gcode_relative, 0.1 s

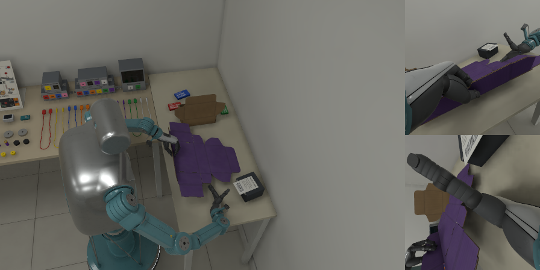R 495 -106 866, -32 92 23, 62 39 -68, 91, tips 122 2 32, 21 106 124, 9 110 125. L 390 113 945, 4 -36 -93, -98 17 -11, 0, tips 15 -40 124, 20 -51 125, 5 -53 124. Base. Camera 60 -867 2387, 28 56 -78, 92 -38 6

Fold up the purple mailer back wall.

T1 G91 G1 X2.7 Y14.8 Z0.1 A0.0 B0.0 C0.0 S91.5
T1 M100 (middle) -1.8 -2.0 0.1
